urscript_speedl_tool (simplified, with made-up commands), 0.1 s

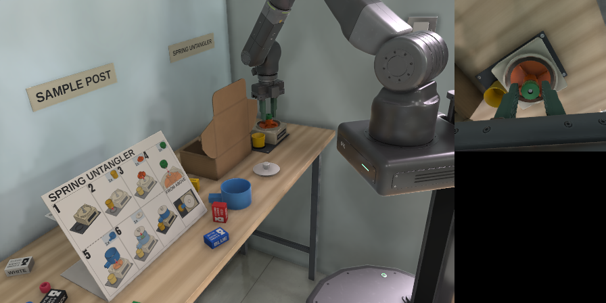R 115 481 1261, 0 100 0, 86 0 50, 34. Base. Camera 1321, -3 44 90, 100 7 0

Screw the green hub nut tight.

speedl(in_tool([-0.001, 0.003, -0.001, 0.00, -0.01, 0.14]), a=5)
rq_move(210)
set_base([0.000, 0.000, 0.00])
